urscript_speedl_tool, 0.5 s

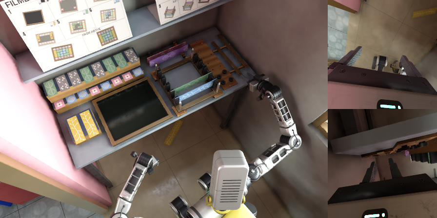R 455 1180 826, -45 39 80, -87 0 -49, 36. L -105 1369 326, 0 100 0, 79 0 62, 110. Base. Camera 2049, -1 89 46, 100 1 0

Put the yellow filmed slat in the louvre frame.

speedl(in_tool([0.010, 0.000, 0.085, 0.00, 0.00, 0.00]), a=5) # right
rq_move(172) # right
speedl(in_tool([0.000, 0.000, 0.000, 0.00, 0.00, 0.00]), a=5) # left
rq_move(0) # left
set_base([0.000, 0.000, 0.000])
